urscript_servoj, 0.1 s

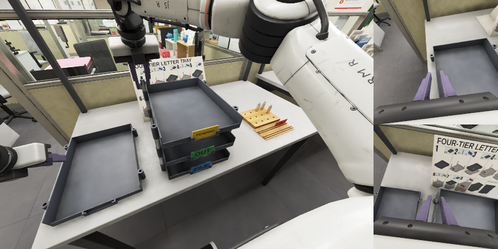R joints 118 3 -109 50 -74 79 43, 655 -44 249, 39 1 -92, 3 -100 0, 28. L joints 116 63 -124 119 -119 57 68, 542 299 79, 59 2 -81, 3 -100 0, 28. Torso joints 260. Base. Head -21 41. Camera 149 -30 457, 70 -27 -66, -36 -93 0
servoj([2.0615, 0.0516, -1.9013, 0.8647, -1.2837, 1.3774, 0.7446]) # right
rq_move(198) # right
servoj([2.0213, 1.1011, -2.1596, 2.0750, -2.0803, 1.0006, 1.1821]) # left
rq_move(200) # left
set_torso([0.260])
set_base([0.000, 0.000, 0.0000])
set_head([-0.3683, 0.7162])

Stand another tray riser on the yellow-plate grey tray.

servoj([2.0744, 0.0648, -1.8999, 0.8951, -1.2821, 1.3795, 0.7604]) # right
servoj([2.0219, 1.1016, -2.1595, 2.0762, -2.0808, 1.0013, 1.1827]) # left
set_base([0.000, 0.000, 0.0003])
set_head([-0.3703, 0.7170])
